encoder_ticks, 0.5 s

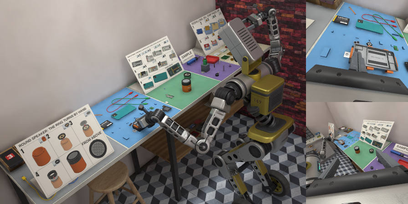R joints 65 63 10 106 -58 97 -2, 325 -286 365, 47 82 -34, 87 -50 0, 110. L joints -6 44 55 106 -117 81 -19, 391 581 54, 82 7 -57, 8 -100 0, 0. Torso joints 258. Base. Camera -895 1369 1125, 69 -49 -53, -64 -76 -13
2791,2764,2166,3260,1386,3151,2027,110,1978,2547,2679,3255,715,2975,1829,0,258,0,0,2048

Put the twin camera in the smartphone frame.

2786,2763,2170,3262,1386,3151,2027,110,1987,2566,2677,3256,714,2992,1847,40,260,0,0,2048
